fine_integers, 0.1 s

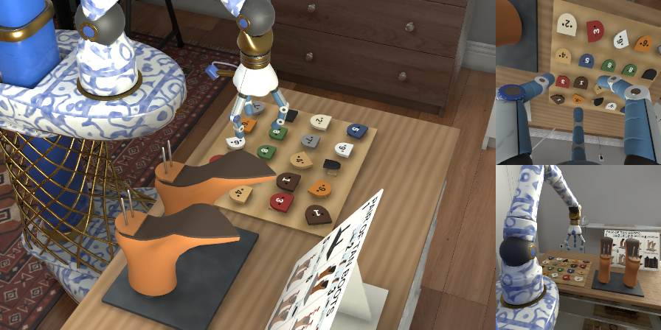R 494 -99 194, -1 0 -100, 35 94 0, 72, tips 0 -49 147, 36 20 147, -36 20 147. Base. Camera 900 -1192 1100, -27 70 -66, 94 35 -2
49378,-9930,19353,-5630,-30828,51,7153,0,-4903,14706,3566,2049,14711,-3569,2046,14712,0,0,0

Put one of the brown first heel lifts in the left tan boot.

52070,-8870,15959,-6989,-30658,23,5949,0,-3703,14706,3228,1840,14710,-3231,1838,14710,-7,-10,0
